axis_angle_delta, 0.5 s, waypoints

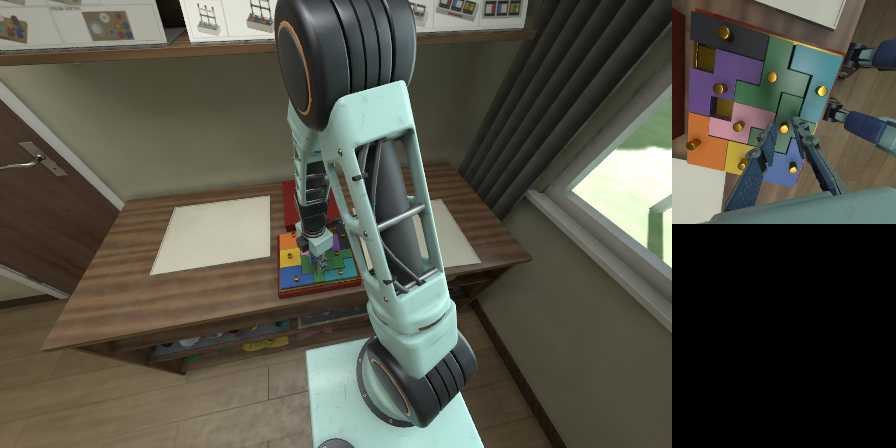R 378 115 86, 1 1 -100, -87 -50 -1, 28. Base. Camera -4 121 734, 63 -12 -77, -18 -98 0

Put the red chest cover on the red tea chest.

position: 0.9 -0.1 2.7; gripper: 2.9
base: 0.0 0.0 0.0
